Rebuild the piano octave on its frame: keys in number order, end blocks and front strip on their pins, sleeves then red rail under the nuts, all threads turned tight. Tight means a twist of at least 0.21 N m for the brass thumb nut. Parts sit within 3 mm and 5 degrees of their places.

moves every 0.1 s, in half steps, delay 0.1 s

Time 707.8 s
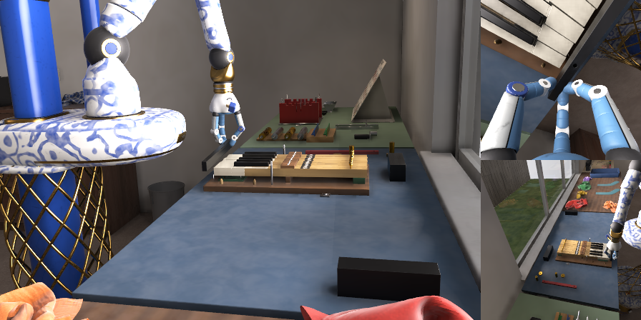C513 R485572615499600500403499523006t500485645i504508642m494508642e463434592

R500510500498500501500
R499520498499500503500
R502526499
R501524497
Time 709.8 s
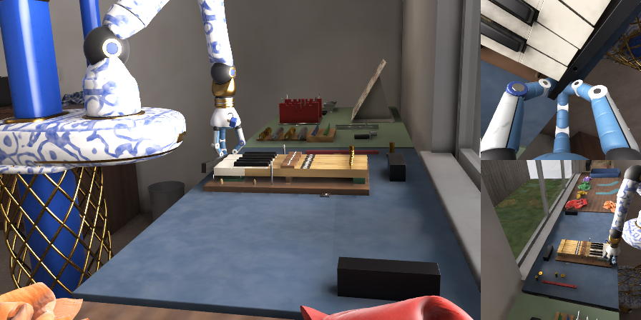C513 R485583615498600499403498523006t500485645i504508642m494508642e470442598

R500478500496498500500
R500476506494498500500
R501482513492500501500
R502496510
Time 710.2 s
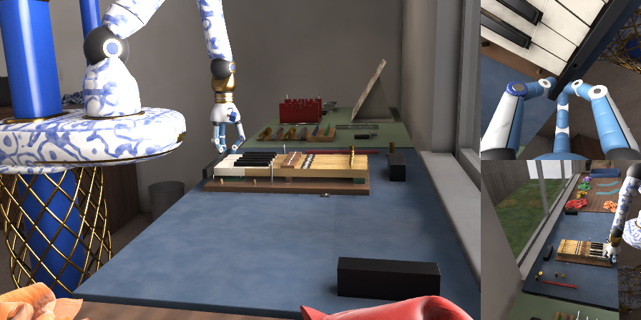C513 R485579615498600496402499522006t500485645i504508642m494508642e467440598

R500508504
R500508500
hold
hold
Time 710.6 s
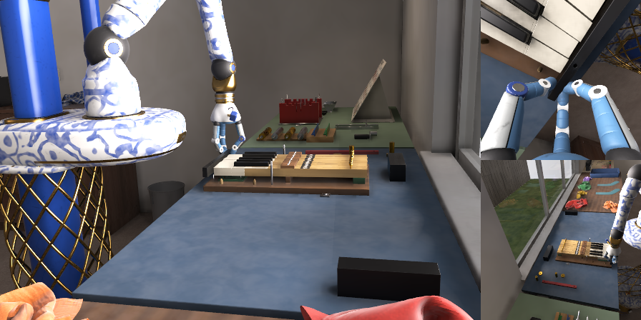C513 R485580616498600494403499522006t500485645i504508642m494508642e467441600

R500504500
R501508502
R500510500
R500510500
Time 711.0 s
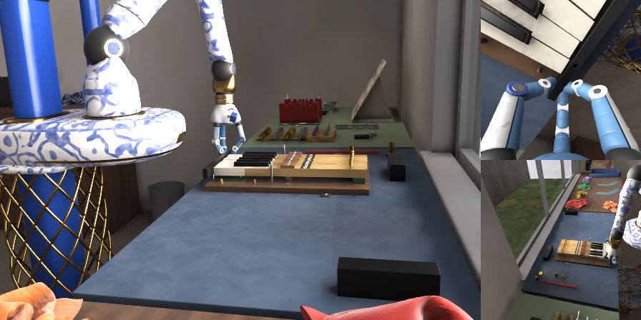C513 R485581616498600494402499522006t500485645i504508642m494508642e467441600

R499510498
R500508500502500499500
R497510499504500498500
R497510499504500498500
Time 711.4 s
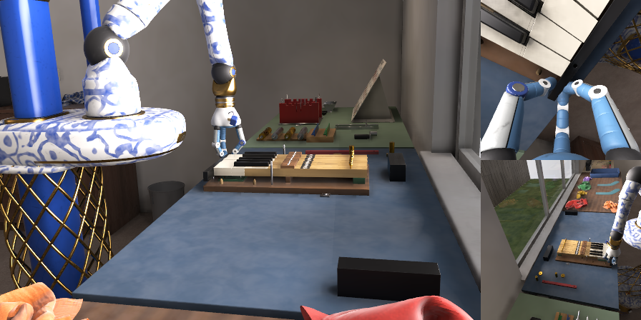C513 R485583616498600495402499522006t500485645i504508642m494508642e468443601

hold
hold
hold
R500500500t500513494i488490492m511491492
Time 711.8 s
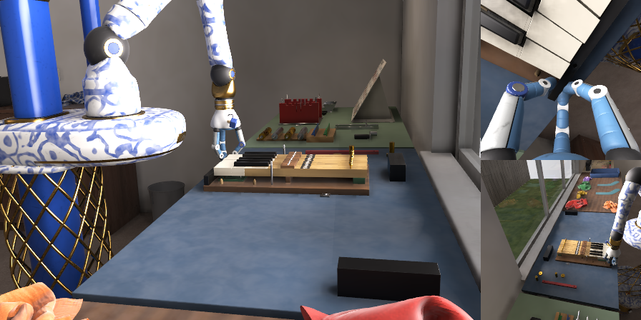C513 R485584616499600496402500522006t500485645i504508642m494508642e469444602

Rt500501500i499500500m501500500
Rt500499500i501500500m499500500
Rt500499500i501501500m499501500
Rt500498499i501500499m499500499
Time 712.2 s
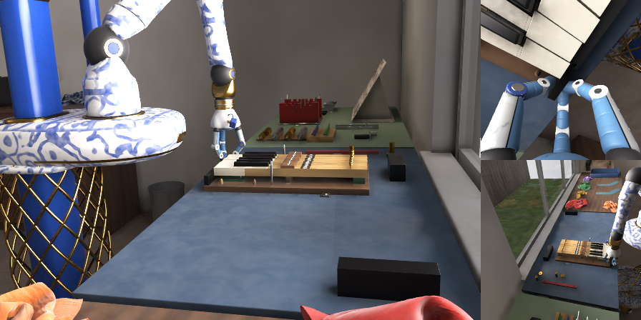C513 R485584616499600496402500522010t500482646i506509644m493509643e469444602

Rt500498499i502501499m498501499
Rt500493500i510503502m492503502
Rt500493501i512503503m490503503
Rt500495501i511503503m490502504
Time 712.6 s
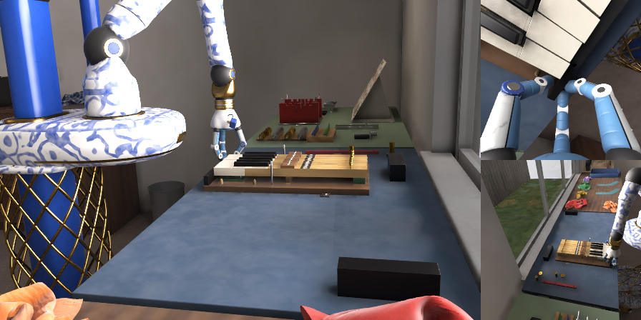C513 R485585616499600496402500522019t500478646i511510644m488510643e469444602

Rt500499501i508502502m493501503
Rm495501501
hold
hold
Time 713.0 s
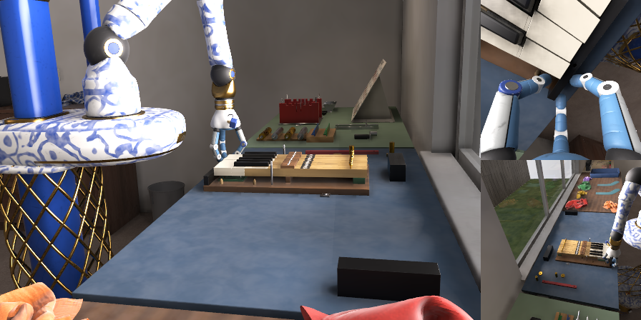C513 R485585616499600496402500522032t500475647i520513646m480512646e469444602

R500476500t500495500i505502500m495503500
R499452498t500489500i510505501m490505501
R501438493500506500500t500484500i514507500m486508501
R504438483500514500500t500484500i515508500m485508500
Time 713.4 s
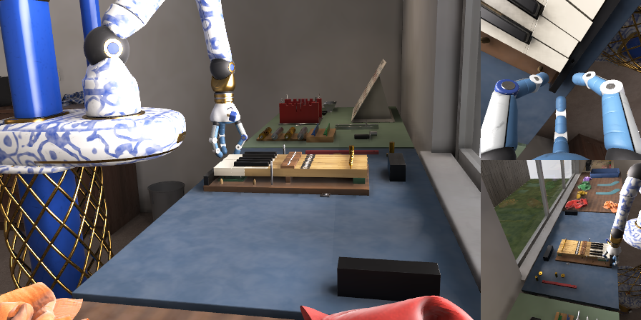C513 R485578616499600496403500523046t500468647i526516647m473515647e467440599

R509458459500532500500
R514482436499552498500
R517496417499568498500
R520498407501576497500t500499500
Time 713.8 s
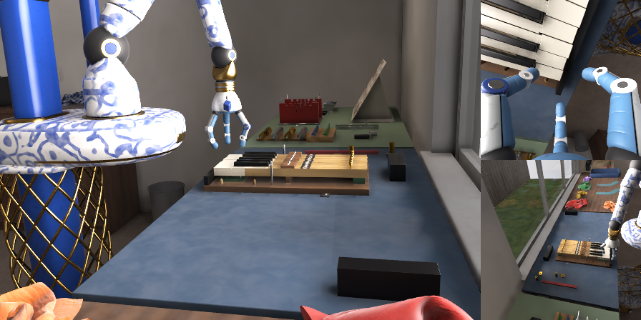C513 R487571606499600497413501549073t500455647i539522647m461522646e462433590

R522500402501580497500
R522500402499580498500
R520500403499580498500
R519500401498580496500
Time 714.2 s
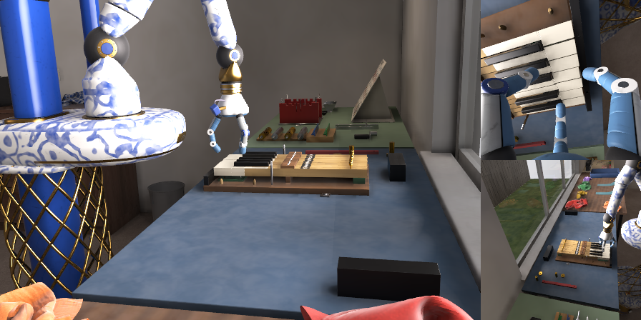C513 R492571586499600498454501589074t500455647i539522647m461522646e465432581

R519500401498580496500
R520498403497580499500
R520498403499580498500e512506467
R522500402499580498500e513508469
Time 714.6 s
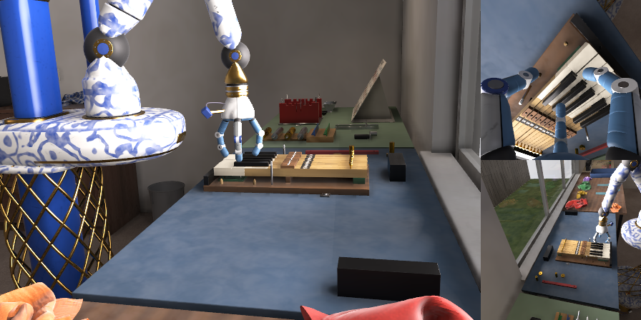C513 R496571565499600498512502599074t500455647i539522647m460522646e467432571

R520500403499580498500e514512466
R522500402499580498500e513514464
R522500402498580496500e516516465
R520500403497580497500
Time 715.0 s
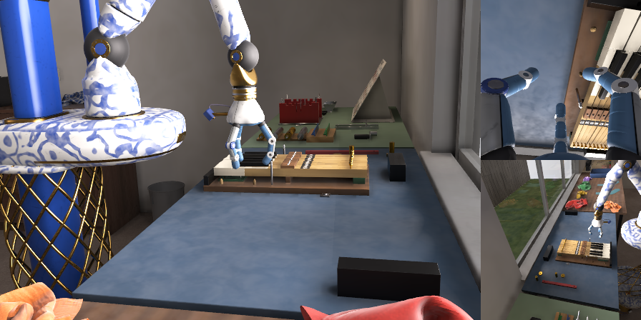C513 R501571545499600499565501576074t500455647i539522647m460522646e469434563

R521498405497580499500
R521498405499580498500
R520500403499580498500
R520500403499580498500
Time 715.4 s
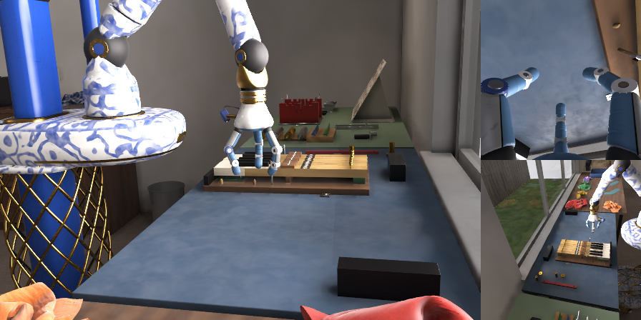C513 R506571525499600499596501527074t500455647i539522647m460522646e474439557

R522500402498580496500
R522498402498580496500
R520498403499580498500
R520500403499580498500
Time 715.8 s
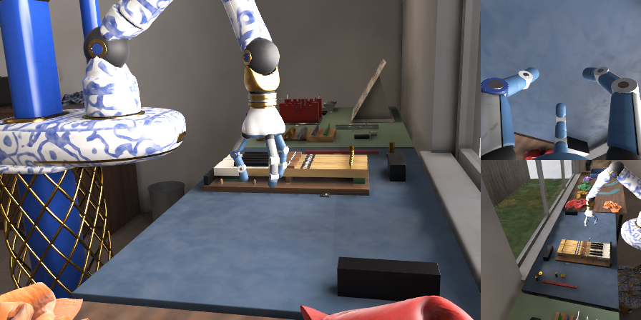C513 R511571504499600499595500468074t500455647i539522647m460522646e479446550

R520500403499580498500
R520500403498580496500e527558465
R523498404498580496500
R523500404499580498500
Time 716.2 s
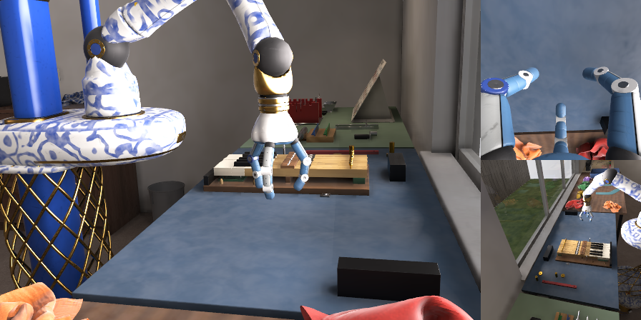C513 R515571484500600500561500421074t500455647i539522647m460522646e485458543

R520500403497580499500
R521500405497578499500
R521500409498576496500
R518502419498568496500
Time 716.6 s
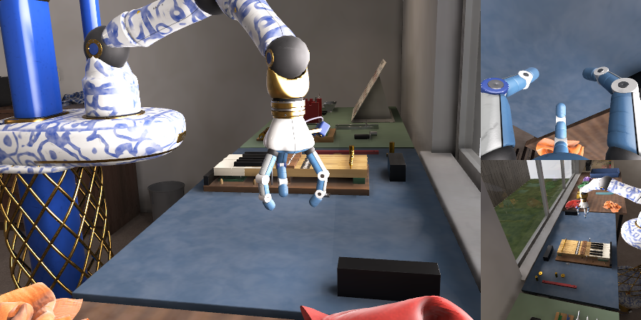C513 R520571464499600500508500400074t500455647i539522647m460522646e488473532

R512512441499550498500
R509520464499530498500
R504516483
hold
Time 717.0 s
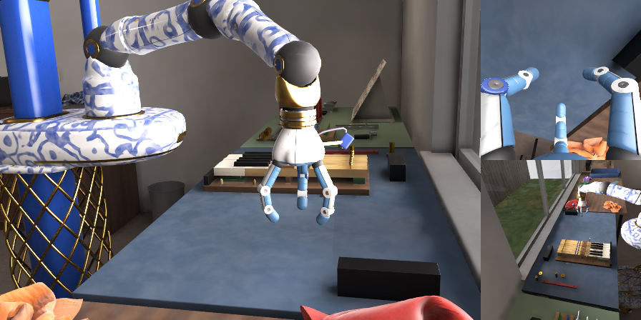C513 R522573453499600501476500403074t500455647i539522647m460522646e485485520

hold
hold
hold
B505495500
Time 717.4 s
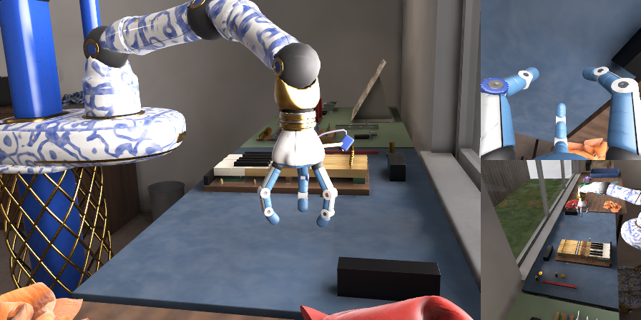C513 R522574452500600500476500403074t500455647i539522647m460522646e484486520

B513487500
B522477500
B529469500
B535464500
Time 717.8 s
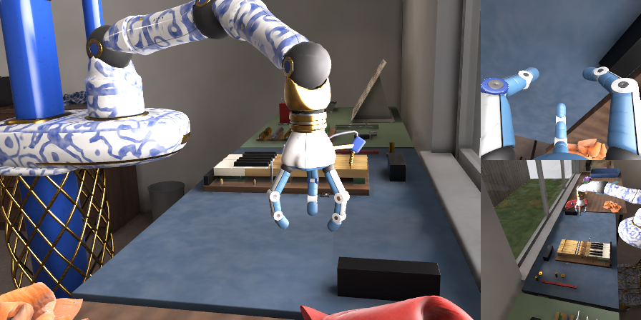C513 R527574445500600500476500403074t500455647i539522647m460522646e488486514

B537462500
B537463500
B533466500
B528471500
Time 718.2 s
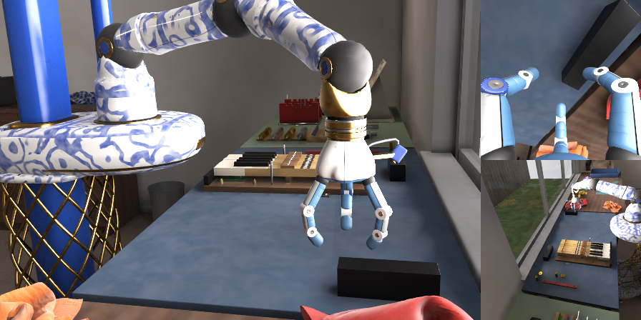C513 R538574426500600500476500403074t500455647i539522647m460522646e499486495

B520479500
B512488501
hold
hold
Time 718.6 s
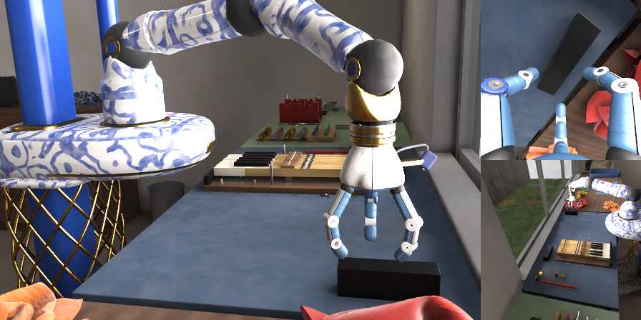C513 R544574417500600500476500403074t500455647i539522647m460522646e506486484

hold
hold
hold
R499514498
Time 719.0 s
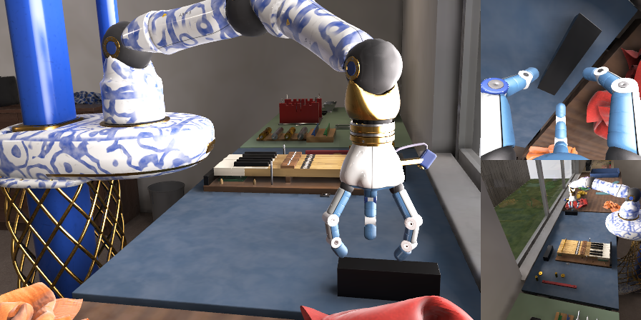C513 R544574417500600500476500403074t500455647i539522647m460522646e506486484

R501530497503502501500
R501536497
R499534498t500503500i498499500m502499500
R500526500t500509500i493496500m507496500
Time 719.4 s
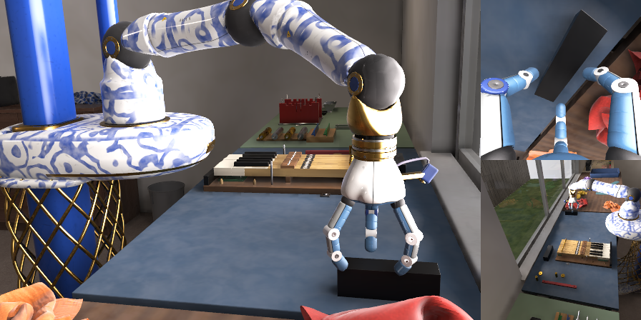C513 R544579416499600501476501403074t500455647i539522647m460522646e505490482

R501522502t500512500i490494500m510494500
R500512500t500513500i490494500m510494500
Rt500506500i490494500m510494500
Rt500503499i498498499m502499499
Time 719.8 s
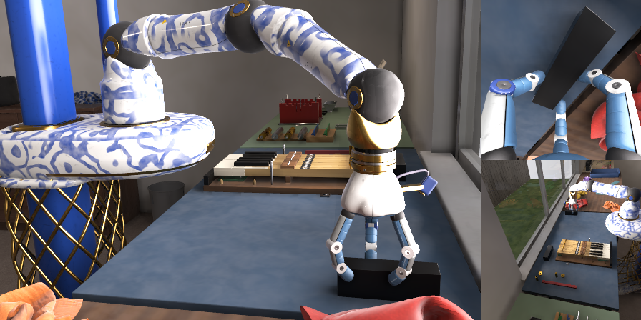C513 R544583417499600501476501403054t500465647i531518647m469518647e505493481

Rt500507497i494495497m506495497
Rt500513495i489492495m510492495
Rt500514495i488491495m511491495
Rt500515496i489490496m510491497
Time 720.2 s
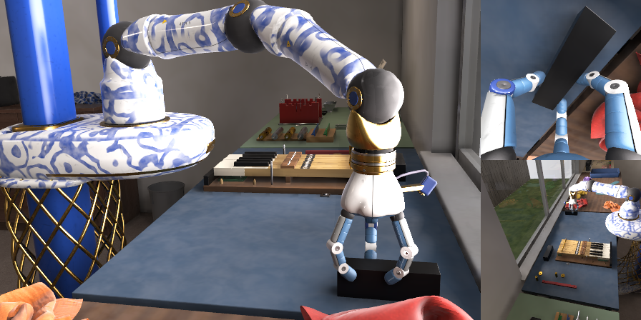C513 R544583416500600501476501403048t500466646i525517645m474517645e505493481

Ri493490497m507490497
Rt500514496i495489497m506490498
Rm505490498
R500490500i496489498m504490498
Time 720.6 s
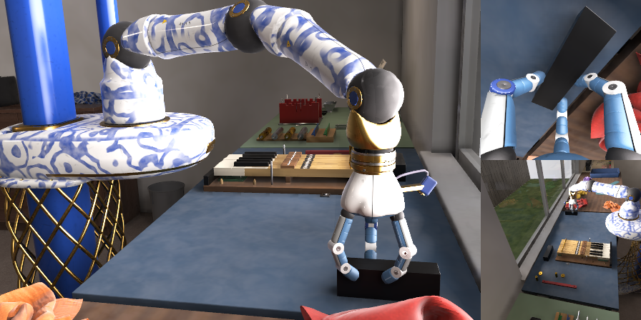C513 R544583416500600501476501403045t500466647i523517645m476516645e505493481

R500476500
R499450503
R499422507i491492496m509492496
R496406526
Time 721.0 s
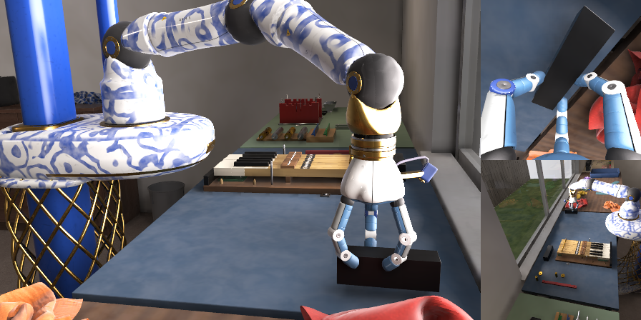C513 R544576417500600501476501403045t500466647i524516646m476516645e505489482

R489406552
R481426584499500498500m506492497e518398590
R475458608
R473482622502500499500i495491497m504491498
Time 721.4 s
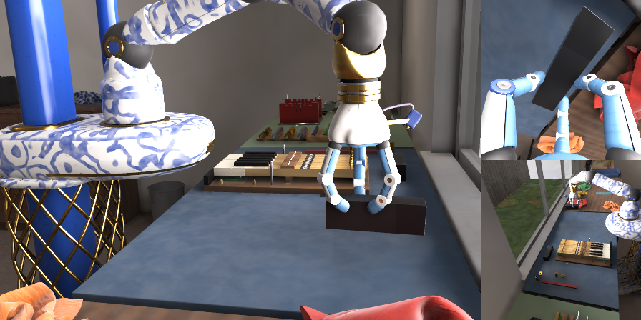C513 R541560429501600500476501403042t500466647i521517645m479517644e507470495

R471494623
R472498624
R472500626502500499500
R472500626i494492497m506492497e477448585
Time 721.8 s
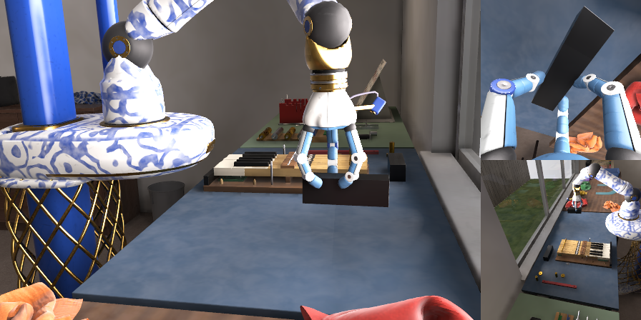C513 R535558455502600501476501403042t500466647i521517645m479517645e506454515

R470500625
R472498624500498500500
R473498624
R473500624
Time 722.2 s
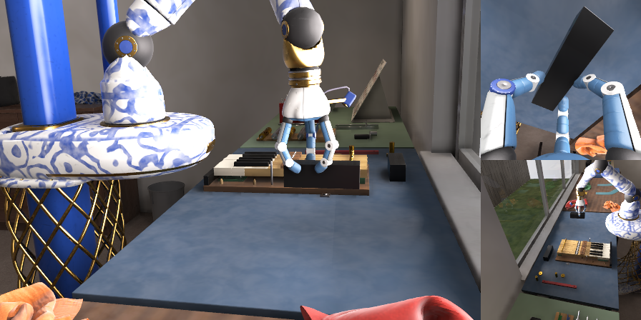C513 R529558481503600500477501403042t500466647i520517645m479517644e500443532

R473500624502500499500
R473498624
R471498623e448474563
R473500624502498499500e447478561
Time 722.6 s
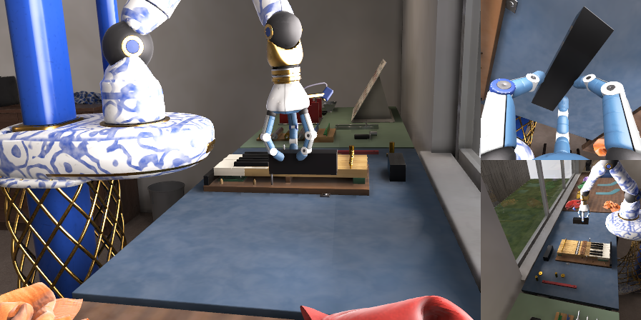C513 R523558507504600501477501403042t500466647i520517645m479517644e489434546

R473500624e443480556
R473498622e442484552
R475498617502500499500e442486548
R478498602e452492540
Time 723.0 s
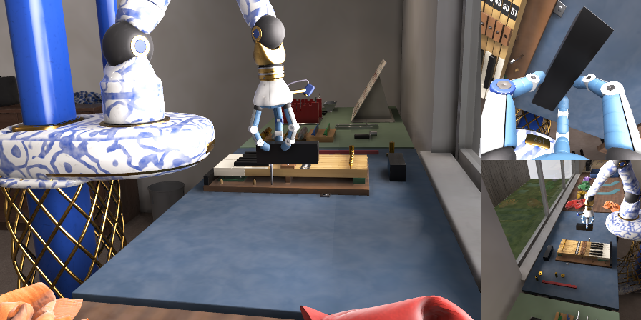C513 R517558533504600501478501402042t500466647i520517645m480517644e477430559

R484498576e464494528
R491498545502498499500e479498517
R497500519
R499500503502500499500
